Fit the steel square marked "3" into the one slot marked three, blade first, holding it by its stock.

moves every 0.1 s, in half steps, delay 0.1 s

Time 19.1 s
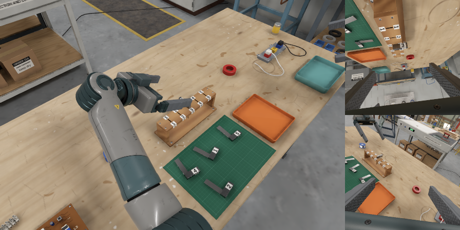C551 R618598399415547525520483597128e735620354 L501625375561553559431500572128e505613266

hold
hold
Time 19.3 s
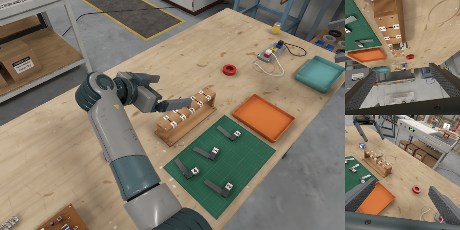C551 R618598399415547525520483597128e735620354 L501625375561553559431500572128e505613266

hold
hold
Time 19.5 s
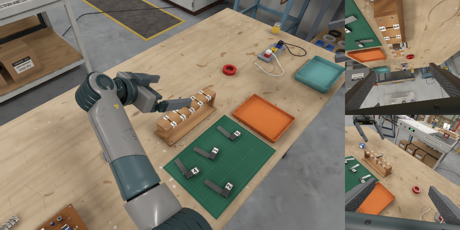C551 R618598399415547525520483597128e735620354 L501625375561553559431500572128e505613266

hold
hold
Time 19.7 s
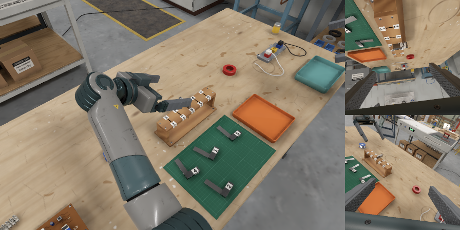C551 R618598399415547525520483597128e735620354 L501625375561553559431500572128e505613266

hold
hold
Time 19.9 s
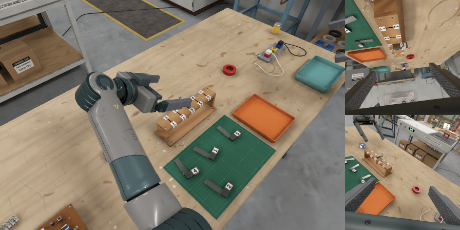C551 R618598399415547525520483597128e735620354 L501625375561553559431500572128e505613266

done
